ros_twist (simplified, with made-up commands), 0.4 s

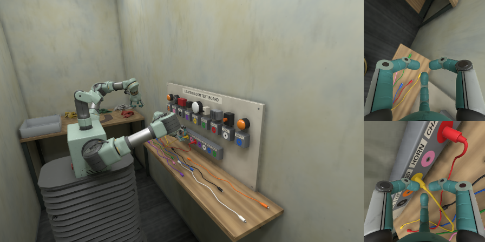R 603 -14 100, 71 2 -71, -71 -1 -71, 21, tips 0 -19 133, 15 9 133, -16 9 132. L 436 436 258, 25 53 -81, 34 74 59, 21, tips 0 19 133, 16 -9 133, -16 -9 133. Base. Camera -1 -1140 640, 44 84 -31, 88 -48 -4

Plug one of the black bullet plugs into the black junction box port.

right_twist: {linear: {x: -0.067, y: -0.027, z: 0.065}, angular: {x: 0.00, y: 0.00, z: -0.07}}
right_gripper: {position: 0.023}
right_thumb: {thumb_x: 0.000, thumb_y: 0.003, thumb_z: -0.001}
right_index: {index_x: 0.000, index_y: 0.000, index_z: 0.000}
right_middle: {middle_x: 0.002, middle_y: -0.002, middle_z: 0.000}
left_twist: {linear: {x: 0.007, y: -0.197, z: -0.112}, angular: {x: 0.00, y: 0.00, z: 0.35}}
left_gripper: {position: 0.021}
left_thumb: {thumb_x: 0.000, thumb_y: 0.000, thumb_z: 0.000}
left_index: {index_x: 0.000, index_y: 0.000, index_z: 0.000}
left_middle: {middle_x: 0.000, middle_y: 0.000, middle_z: 0.000}
cmd_vel: {linear: {x: 0.000, y: 0.000}, angular: {z: 0.000}}
